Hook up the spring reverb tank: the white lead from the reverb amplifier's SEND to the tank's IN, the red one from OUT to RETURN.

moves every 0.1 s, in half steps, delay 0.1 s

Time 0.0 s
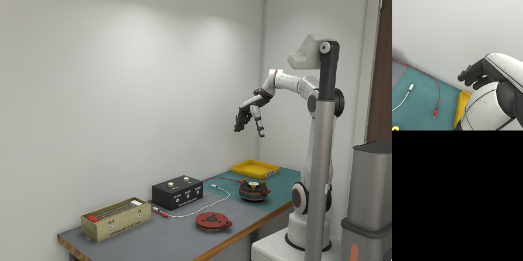C510 R566578659500600501439500579136t521485675i530648677m506649678r482650673l460647646e609529535

hold
Ri499500500m500497500
Ri497500500m500473498r500485502l500497502
Ri494500500m501437479r501441491l502469509
Ri493500499m502423446r502416458l509424494
Rm503443439r503428424l511413455
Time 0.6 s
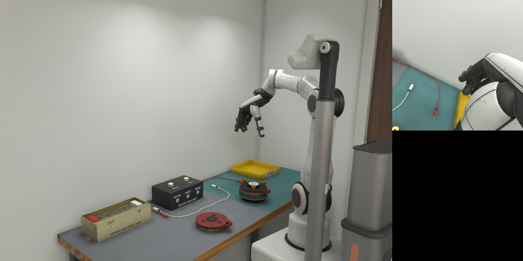C510 R566578659500600501439500579111t521484675i524647677m507586656r483591662l463611655e609529535

Rm502476455r501466433l506444432
Rm501495482r501493463l502483451
R500500500m500498491r501500491l501500480
Ri499501500m500499494r501500497l501501493
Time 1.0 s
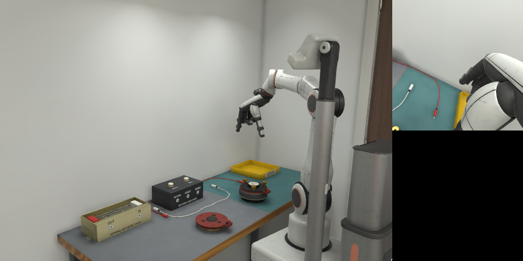C510 R566578659500600501439500579097t521484675i522643678m508562611r485557595l469554590e609529535

R497506501499504502500t500506501i499496500
R491516500499510502500t500511501i500490500
R484530500496518502500t500513501i500488500
R477542501495524502500t500513500i500489500
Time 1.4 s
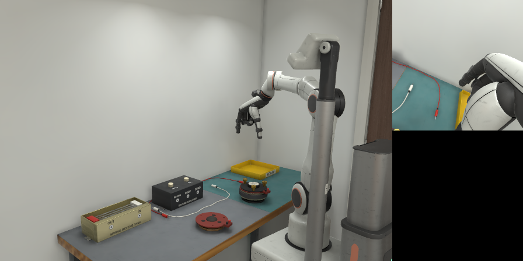C510 R565581659499600500443500582084t522493676i521635678m509561606r486557594l470555585e609529535

R474550501494530499500t500513500i500488500
R469554501495532497500t500513500i500488500
R469556501494532494500t500513500i500489500
R469556503492534493500t500512500i500488496
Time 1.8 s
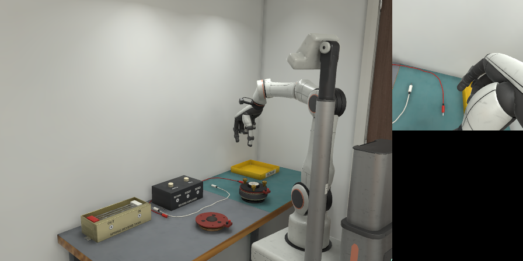C510 R559592659499600495464505593061t522509677i521621678m509561606r486557594l470555585e610529536

R469556503492534493500t500510499i500488490
R468556500493534496500t500509494i501488482
R468556500494534499500t500510487i502489483
R469556501496534502500t500509484i502490489
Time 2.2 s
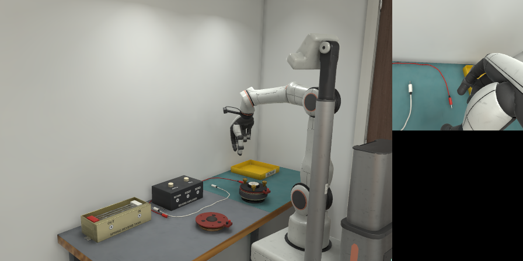C510 R551606660500599488493512599036t522524671i523602661m509561606r486557594l470555585e607529545

R471554502499532506500t500503491i502491496
R472552500500532509500t501505490i500498499
R475550500504532514500t502509493i500496499
R475548500507530516500t500501500i500498499m500501499
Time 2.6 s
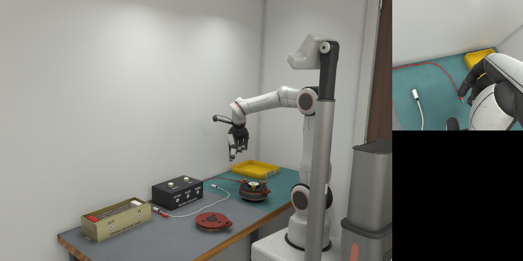C510 R544618660490599488516513598024t523533656i524596657m509561606r486557594l470555585e605529550

R475544500509530517500t500501503i501495498m500501497r500501498l500501497
R473544499512530516500t500501499i500499500m500501500r500501500l500500499
R473544499514530515500t501503496m500500501r500500501
R472542500516528516500l501500501
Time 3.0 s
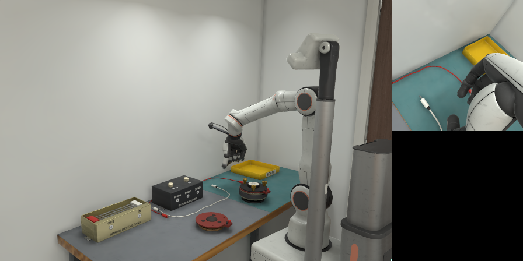C510 R537628661478597500536508593021t523535656i524593656m509562605r486557593l469555584e603529551

R472540500516528516500t501503498
R470538499516528516500i500498499r500500499
R466540499517528514500t501506498i501495498m500500497r500501497l500501498
R465540501515530513500t500501500i500499500m500500501r500500499l500500501
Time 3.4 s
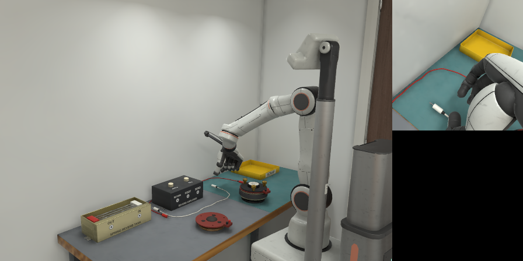C510 R530636662469593517554503584017t524539654i524592656m509562605r486557593l470556584e599530554

R465538501515528511500t500503499i500497499m500500499r500500499l500500499
R469532501511524509500t500500501i499502501m500500502r500500502l500499501
R477524501508518507500
R484516500506512506500r500500501
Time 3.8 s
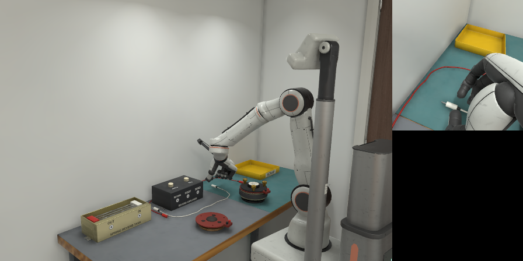C510 R523643663467590530567500574014t524541654i524592656m509561604r486557593l469555584e592531559

R491508500502508504500
hold
hold
R503500499500500500500
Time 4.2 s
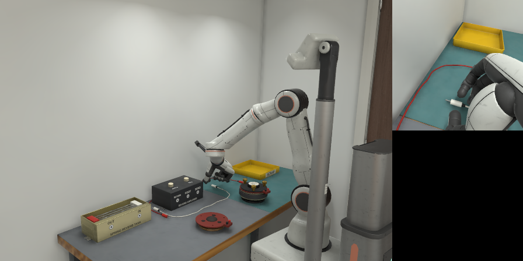C510 R521645663467588533571500571015t524540654i524593656m509561605r486557594l469555584e588532561

hold
R503500502
R510508510500498500500
R516518516500496500500
